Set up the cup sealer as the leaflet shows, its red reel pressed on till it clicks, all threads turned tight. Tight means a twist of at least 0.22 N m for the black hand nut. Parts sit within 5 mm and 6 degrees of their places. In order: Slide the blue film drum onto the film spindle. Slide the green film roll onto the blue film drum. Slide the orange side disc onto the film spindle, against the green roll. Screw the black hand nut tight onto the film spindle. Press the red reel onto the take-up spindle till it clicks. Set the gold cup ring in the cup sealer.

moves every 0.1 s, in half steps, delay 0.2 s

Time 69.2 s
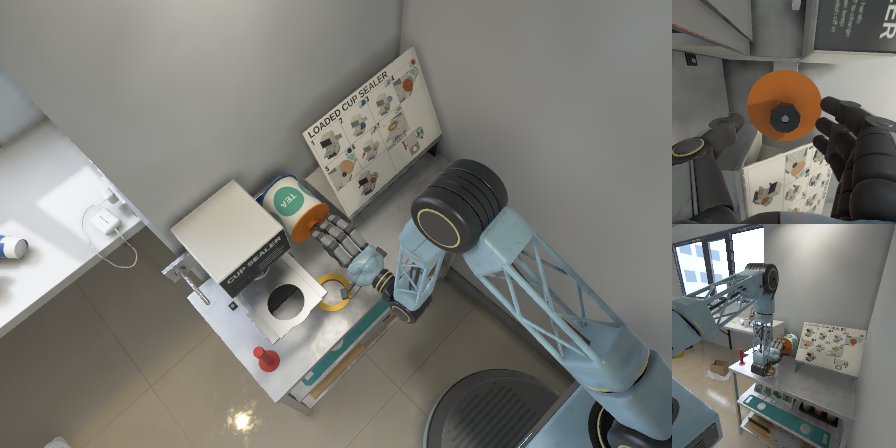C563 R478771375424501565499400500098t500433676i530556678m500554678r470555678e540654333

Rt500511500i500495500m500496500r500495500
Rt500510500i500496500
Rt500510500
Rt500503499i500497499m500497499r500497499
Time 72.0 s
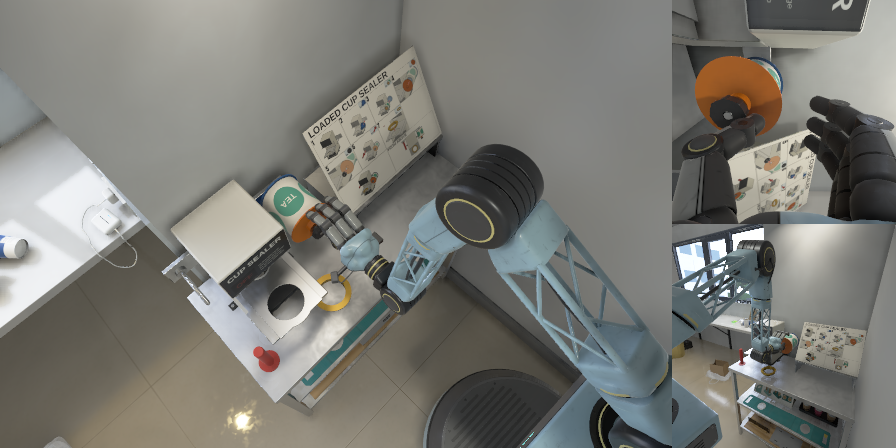C563 R476752380431500572501400501056t500462675i530542678m500542678r470542678e547639330

R443526446t500489502
R432486436t500493501
R458446458t500501500
R491430490t500504500
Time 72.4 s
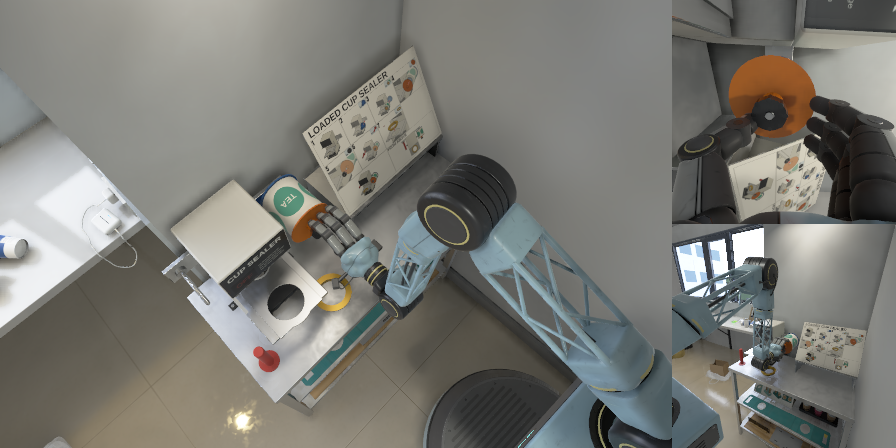C563 R474766379431501572498400500066t500452676i530542678m500542678r470542678e540650331

R525440524t500505500
R543460545
R556502556t500505499
R551540554
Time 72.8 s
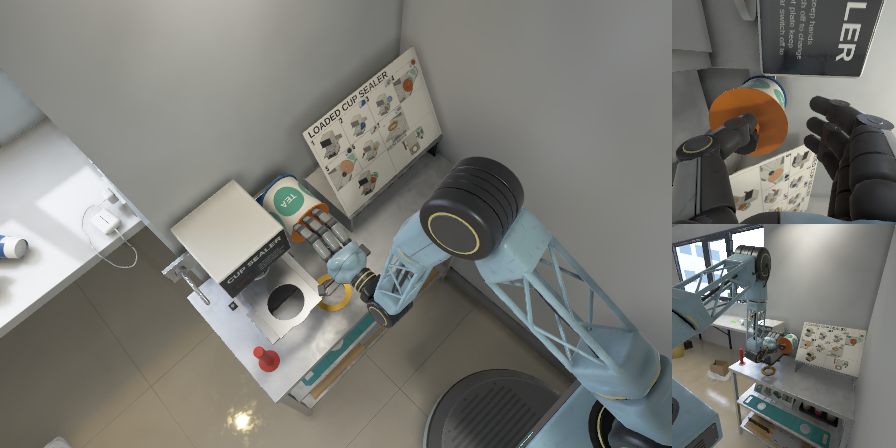C563 R469754374430500572500400501066t500453676i530542678m500542678r470542678e542640326

R526570528t500496500
R492578497t500491501
R461560465t500489502
R442532443t500488502
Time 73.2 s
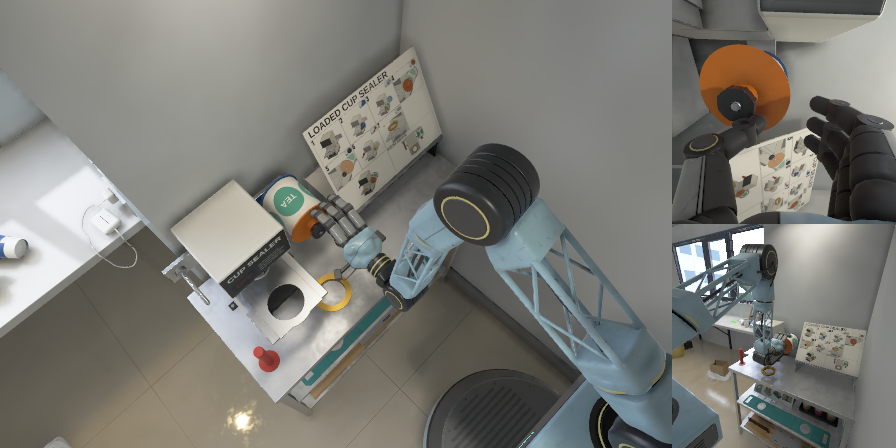C563 R479757384431501572500400501054t500465674i530542678m500542678r470542678e546642332

R435484437t500493501
R456448457t500501500
R494432494t500503500
R524438523t500505500
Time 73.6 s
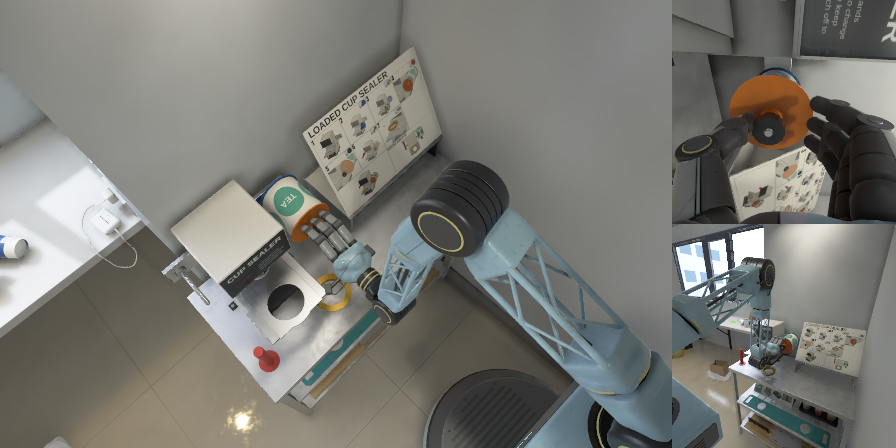C563 R470764375430501572499400500069t500449676i530542678m500542678r470542678e539649329

R544464543t500506499
R558498557t500505499
R549542552e512534543
R527570533e492562542
